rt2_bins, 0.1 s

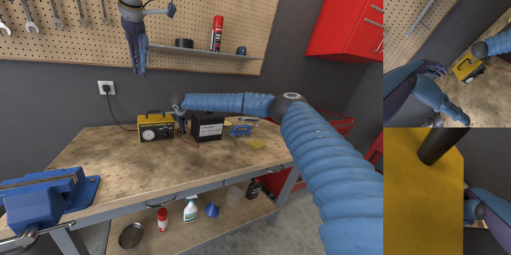R 899 -268 21, -11 -15 -98, 93 -36 -5, 19, tips 14 26 145, 24 61 142, 7 59 142, -9 32 65. L 681 -45 375, 0 0 -100, -100 0 0, 116, tips 15 27 139, 23 -111 142, 6 -111 142, -10 -112 137. Camera 163 -35 390, 85 -34 -40, -35 -94 6

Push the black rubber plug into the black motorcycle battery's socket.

0 128 128 136 128 128 128 245 128 128 128 128 128 128 128 128 128 128 129 127 128 128 128 128 128 128 0 128 128 128 128 128 128 128 128 128 128 128 128
